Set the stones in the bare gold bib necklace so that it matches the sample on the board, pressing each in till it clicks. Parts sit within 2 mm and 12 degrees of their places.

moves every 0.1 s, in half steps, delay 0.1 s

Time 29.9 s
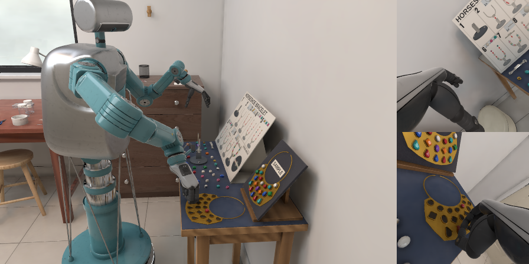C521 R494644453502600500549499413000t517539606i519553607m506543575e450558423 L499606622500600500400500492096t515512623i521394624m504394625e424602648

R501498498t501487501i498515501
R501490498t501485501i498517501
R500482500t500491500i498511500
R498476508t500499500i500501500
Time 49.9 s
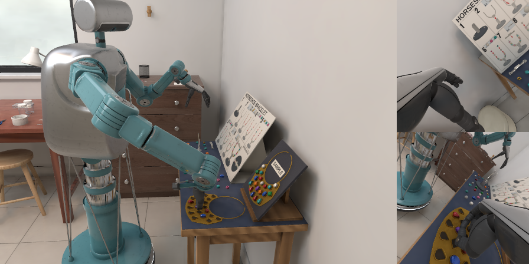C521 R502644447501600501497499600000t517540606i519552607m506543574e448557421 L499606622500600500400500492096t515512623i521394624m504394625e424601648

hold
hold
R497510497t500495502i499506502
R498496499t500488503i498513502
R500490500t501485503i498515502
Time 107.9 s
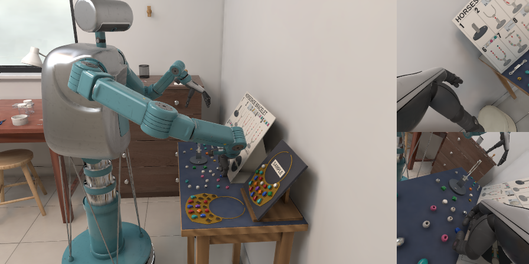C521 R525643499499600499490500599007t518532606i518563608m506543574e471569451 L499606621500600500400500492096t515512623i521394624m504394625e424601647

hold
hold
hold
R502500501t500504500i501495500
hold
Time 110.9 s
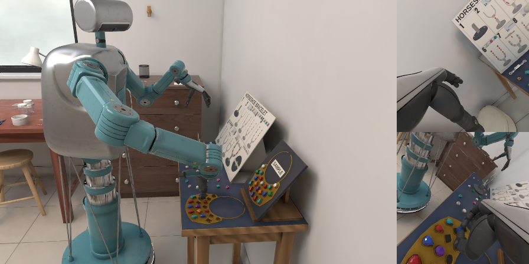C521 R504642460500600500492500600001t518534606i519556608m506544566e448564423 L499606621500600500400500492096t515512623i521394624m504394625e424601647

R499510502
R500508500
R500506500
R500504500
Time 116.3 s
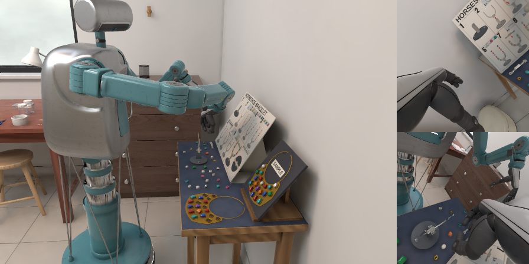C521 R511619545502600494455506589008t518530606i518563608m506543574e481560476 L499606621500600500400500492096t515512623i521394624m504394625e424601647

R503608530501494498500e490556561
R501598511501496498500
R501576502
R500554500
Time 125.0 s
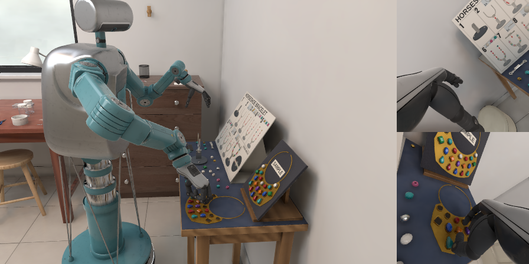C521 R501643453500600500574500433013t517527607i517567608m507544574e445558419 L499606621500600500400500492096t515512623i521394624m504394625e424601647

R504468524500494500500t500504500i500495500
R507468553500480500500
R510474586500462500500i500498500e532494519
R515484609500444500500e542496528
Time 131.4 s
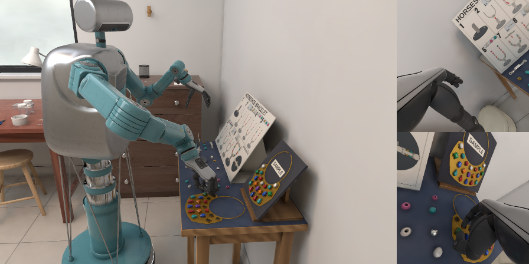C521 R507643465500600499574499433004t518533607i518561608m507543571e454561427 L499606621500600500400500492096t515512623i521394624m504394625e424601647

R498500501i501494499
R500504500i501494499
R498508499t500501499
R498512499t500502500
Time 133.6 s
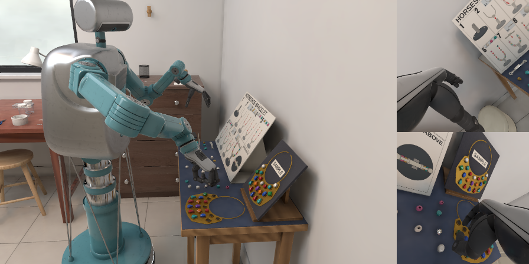C521 R507636471500600500584500445008t517531607i518564608m507544574e454558426 L499606621500600500400500492096t515512623i521394624m504394625e424601647

R500492577500430500500e509486504
R500498572500428500500e507490504
R498502570502428501500e507492504
R500504570502428501500
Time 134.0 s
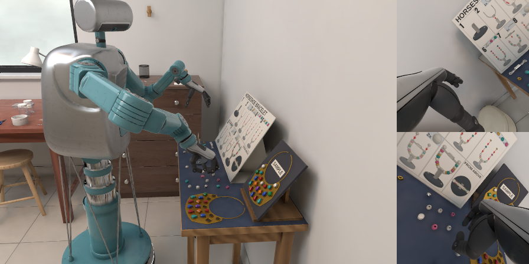C521 R507635489500600499600500501007t517531607i518563608m507544574e456555428 L499606621500600500400500492096t515512623i521394624m504394625e424601647

R500510570502428501500
R500522572500430500500
R499538568500438500500
R500544546502460501500e527512532
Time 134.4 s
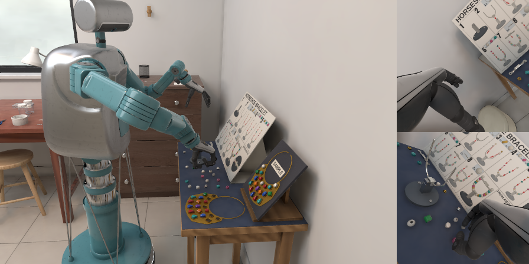C521 R507639504500600499587500549007t517531607i518563608m507544574e462556433 L499606621500600500400500492096t515512623i521394624m504394625e424602647

R501542521502480501500e515514521
R500526506e506510510
hold
hold
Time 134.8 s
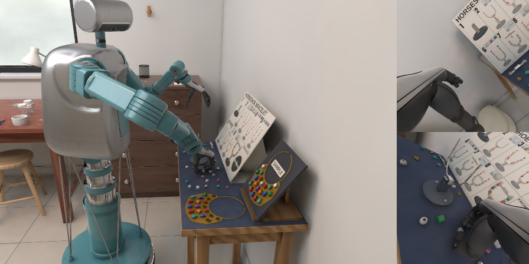C521 R507645507500600500582500557007t517531607i518563608m507544574e464558436 L499606621500600500400500492096t515512623i521394624m504394625e424601647

R501500498500500500500
hold
R500500500
Rt500501500i500497500
R500502500t500504500i501495500
Ri501495500
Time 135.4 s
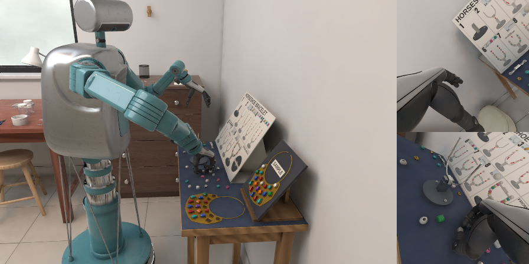C521 R507645507500600500582500557006t517532607i518562608m507544574e464558436 L499606621500600500400500492096t515512623i521394624m504394625e424601647

R500502500i501495500
Rt500502500i500495500
Rt500498499i500499499
Rt500501498i500498498m500500499
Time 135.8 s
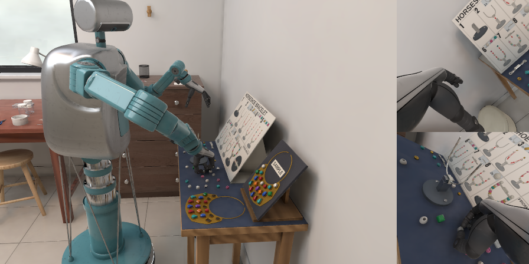C521 R507645507500600500582500557001t517534607i519558609m507544574e464558436 L499606621500600500400500492096t515512623i521394624m504394625e424601647

Rt501502498i501498498m500500497
R500498500t501503499i501497499
R501482496t501504499i501496499m500500497
R501466488t500504498i500495498m500500497
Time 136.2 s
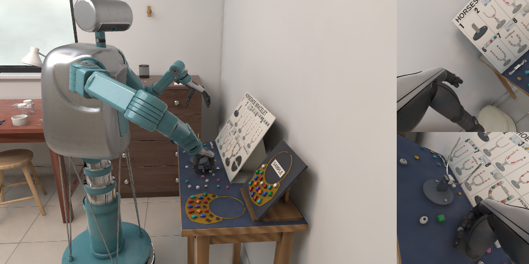C521 R507645507500600500582500557002t518534606i519557608m507544572e464558436 L499606621500600500400500492096t515512623i521394624m504394625e424601647

R506458460t500506497i500494497m500500497
R510460430i501494497m500500497
R513470404m500500497
R516480386500502500500m500500497e436482444
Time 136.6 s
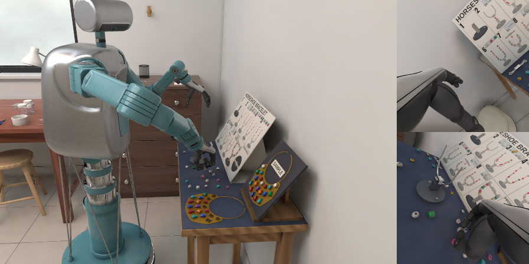C521 R508638499500600500582500557002t518534606i518557608m507544569e459551430 L499606621500600500400500492096t515512623i521394624m504394625e424601647

R518490377e429498446
R519496375500502500500m500500497e435502456
R519500375e443506466
R519502375500502500500e455510476
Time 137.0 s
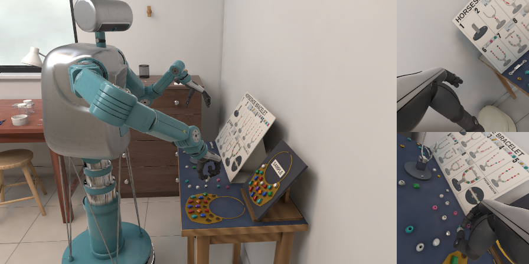C521 R512635470500600500583500556001t517534606i519557608m507544565e442550417 L499606621500600500400500492096t515512623i521394624m504394625e424602647

R517504374m500501498
R518506378
R516514393
R513520410498500499500
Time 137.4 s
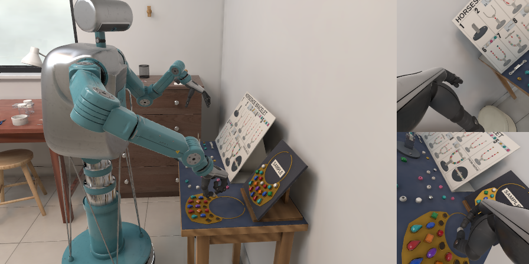C521 R515635447500600500584500555002t517534606i519557608m507545563e437551415 L499606621500600500400500492096t515512623i521394624m504394625e424601647

R510528440
R504532468
R502522486
hold
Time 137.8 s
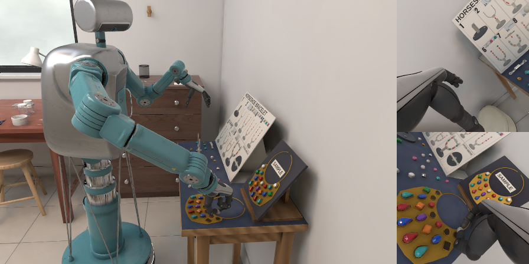C521 R517641433500600500584500555002t517534606i519557608m507545562e438555415 L499606621500600500400500492096t515512623i521394624m504394625e424601647

hold
hold
hold
R502506501
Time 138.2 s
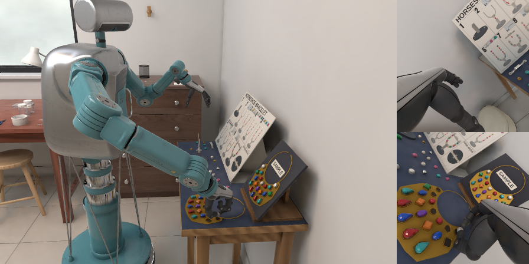C521 R517642432500600500584500555002t517534606i519557608m507545562e438556416 L499606621500600500400500492096t515512623i521394624m504394625e424601647

R502512501
R502512501
R500510500
R500508500
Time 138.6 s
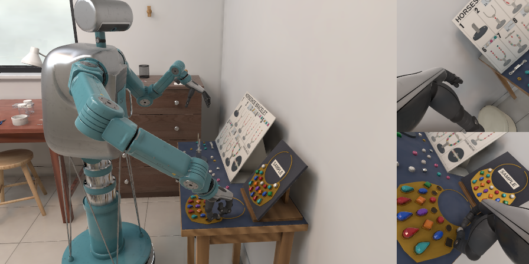C521 R517644432500600500584500555002t517534606i519557608m507545562e439557416 L499606621500600500400500492096t515512623i521394624m504394625e424601647

R500506500
hold
hold
Rt500503499i500497499
R500500500t500501500i500499500
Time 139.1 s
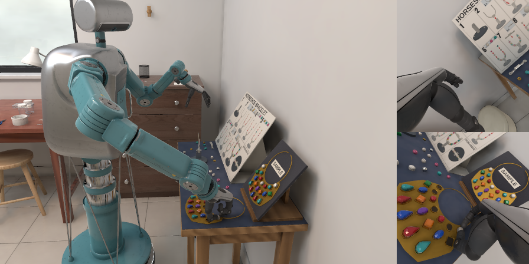C521 R517644432500600500584500555002t517534606i519557608m507545562e439557416 L499606621500600500400500492096t515512623i521394624m504394625e424601647

R500494500t500499500i500501500
R500488500t500498500i500502500
R500488500t500497500
Rt500499500i499503500m500499504
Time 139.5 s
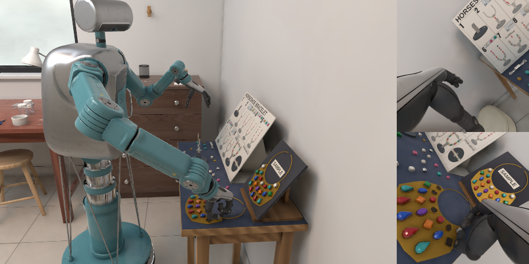C521 R518643432500600500584500555003t517533606i519557608m507545562e439557416 L499606621500600500400500492096t515512623i521394624m504394625e424601647

Rt500501500m500499506
hold
Rt500503500i500496500m499500509
R498500499502500501500t501505500i501495500
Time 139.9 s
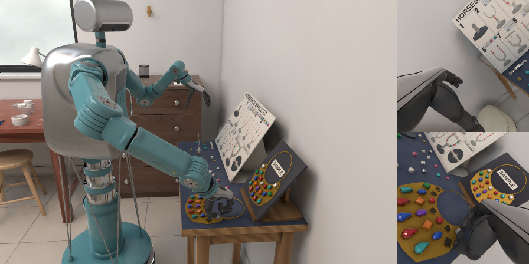C521 R517643432500600500584500555004t517533607i518560608m507544568e439556416 L499606621500600500400500492096t515512623i521394624m504394625e424601647

Rt500505500i501495500
R499502498i501494500
hold
R498508499t500501500i500496499
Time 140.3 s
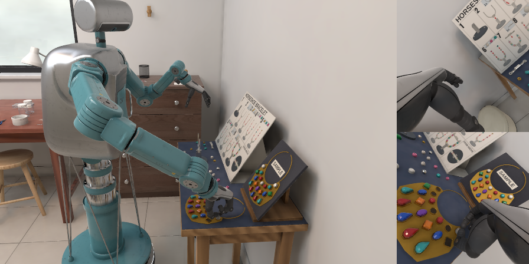C521 R517643432500600500584500554000t518537607i519555608m506544574e438557416 L499606621500600500400500492096t515512623i521394624m504394625e424601647

R498512499t500502500
R498516499t500503500
R496520499t500504500
R494524498
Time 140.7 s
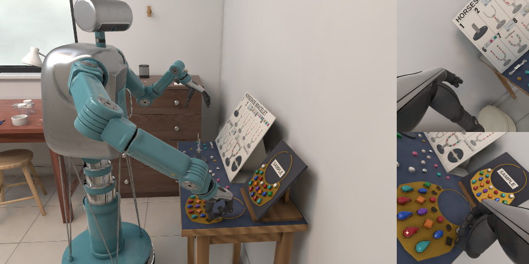C521 R517644432501600501584499554000t517539606i519552607m506544574e439557416 L499606622500600500400500492096t515512623i521394624m504394625e424601647

R493528496
Rt500503501
hold
hold
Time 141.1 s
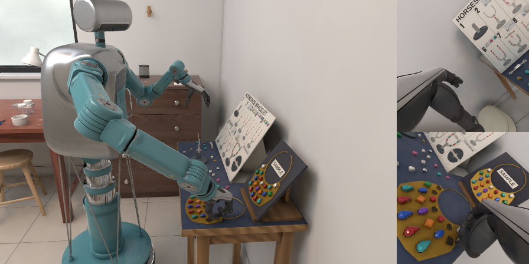C521 R517644432501600501584498554000t517540605i519552606m506544574e439558416 L499606622500600500400500492096t515512623i521394624m504394625e424601647

R496512499t500492502i498510502
R500498500t500488503i498514502
R500490500t501485503i498515502e502486499
R499484502t501490501i499508501
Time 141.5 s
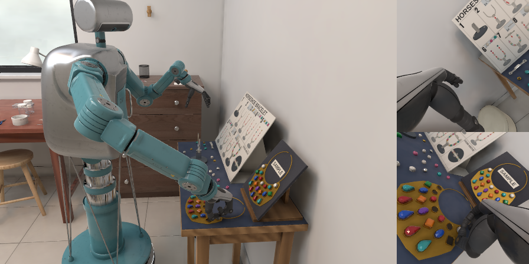C521 R517644432500600501584500555000t517537606i518558607m506544575e438557416 L499606621500600500400500492096t515512623i521394624m504394625e424602647

R494472507t500499499i500499500
R486464513t500503499
R468464535500498500500
R443472559500496500500
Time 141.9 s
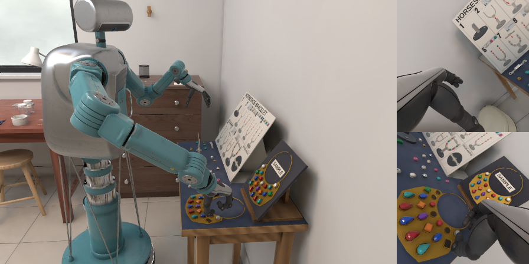C521 R516639433500600500584500555010t518529607i518565608m506544574e436553415 L499606621500600500400500492096t515512623i521394624m504394625e424601647

R423484581500490500500t500501500
R414494591500484500500
R410500596501482502500
R413502601501480502500
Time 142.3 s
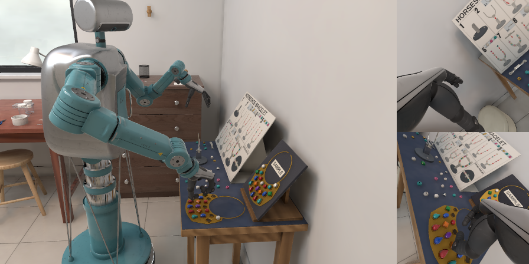C521 R501635449501600500580500560008t518531607i518564608m506544574e426550411 L499606621500600500400500492096t515512623i521394624m504394625e424601647

R429502612502478501500
R447500621502476501500
R470500629500476500500
R484502630500476500500e592516535
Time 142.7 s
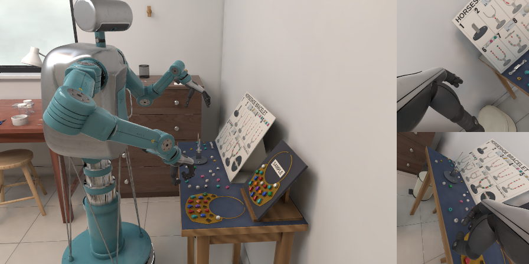C521 R486635472500600500569500572008t518531607i518564608m506544574e425551411 L499606621500600500400500492096t515512623i521394624m504394625e424601647

R492502632500478500500
R494498633500478500500
R492500632501480502500
R492500632502484501500
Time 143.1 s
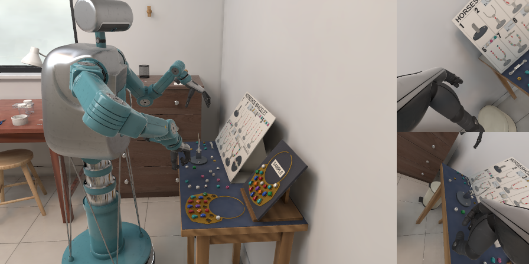C521 R484635501500600500556500583008t518531607i518564608m506544574e446556420 L499606621500600500400500492096t515512623i521394624m504394625e424601647

R494500631502490501500e588536591
R501500631e581534600
R518500629e572528610
R535500625
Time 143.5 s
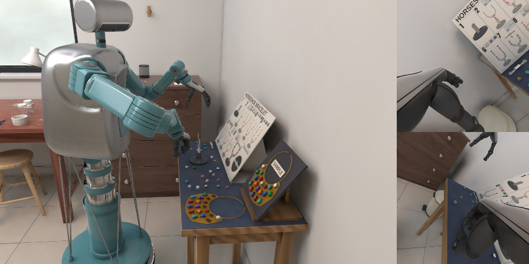C521 R483635529499600500549500587008t518531607i518564608m506544574e465563439 L499606621500600500400500492096t515512623i521394624m504394625e424601647

R556498618
R570500612
R579500608
R578502603e524494614
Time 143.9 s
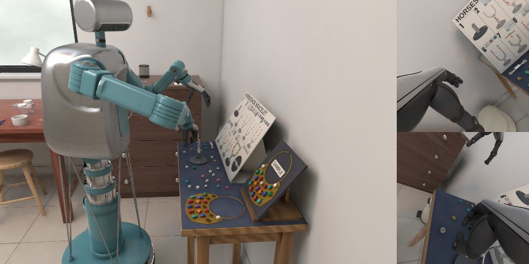C521 R496635557499600500549501587008t518531607i518564608m506544574e478566469 L499606621500600500400500492096t515512623i521394624m504394625e424601647

R567518590e512502604
R556538571
R535548540
R517548515
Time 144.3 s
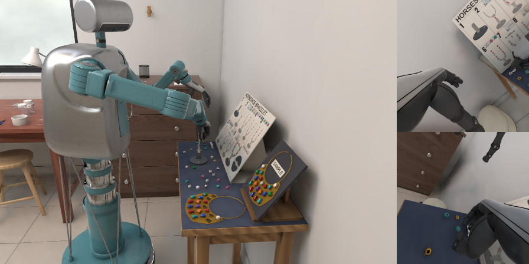C521 R507639574498600500549501587008t518531607i518564608m506544574e480567486 L499606621500600500400500492096t515512623i521394624m504394625e424602647

R508532500
R502512499
hold
hold
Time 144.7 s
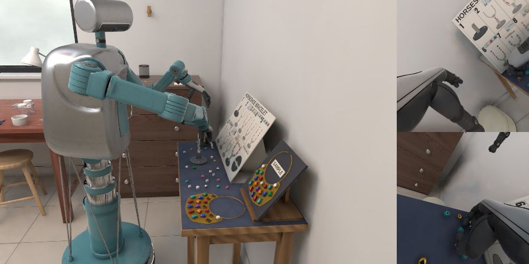C521 R510645576499600500549500587008t518531607i518564608m506544574e478571490 L499606621500600500400500492096t515512623i521394624m504394625e424602647

hold
hold
R502502499499498498500t500504500i501495500
hold
Ri501494500
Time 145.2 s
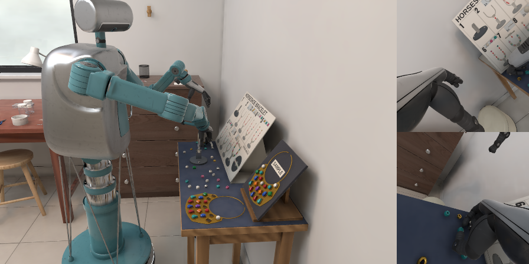C521 R510646575500600500549500587007t518532607i518563608m506544574e478571490 L499606621500600500400500492096t515512623i521394624m504394625e424602647

Rt500502500i501494500
Ri500497500
Rt500499498i500498498m500500499
R500502500t500501497i500497497m500500497
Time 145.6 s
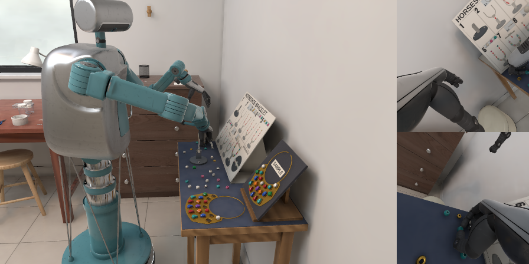C521 R510645576501600500549500587002t518534607i519558609m506544574e478571490 L499606621500600500400500492096t515512623i521394624m504394625e424602647

R500498500
R497482497t500504499i500497499m500500497
R490462489i501496499m500500497
R471454470500502500500t501505498i501495498m500500497
